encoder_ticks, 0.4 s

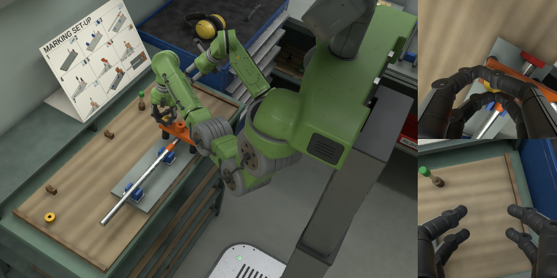R joints 10 -16 51 88 142 115 -128, 552 -283 181, 48 -9 -87, -18 -98 0, 52, tips 19 -34 146, 18 35 147, -18 34 146, -18 -34 146. L joints -30 19 49 34 134 128 -169, 544 -65 130, 1 1 -100, -90 -44 -1, 0, tips 20 -5 140, 18 -11 149, -18 4 142, -18 12 149. Torso joints 816. Base. Camera -74 879 1315, 28 -60 -75, -86 -51 10
2165,1860,2633,3055,3662,3358,588,52,19,-34,146,18,35,147,-18,34,146,-18,-34,146,1708,2259,2611,2440,3570,3503,120,0,20,-5,140,18,-11,149,-18,4,142,-18,12,149,816,0,0,2048

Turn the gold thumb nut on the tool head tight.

2165,1861,2633,3054,3662,3357,588,52,19,-34,146,18,35,147,-18,34,146,-18,-34,146,1708,2263,2608,2437,3570,3502,120,0,18,-7,137,18,21,130,-18,18,131,-18,-19,131,816,0,0,2048
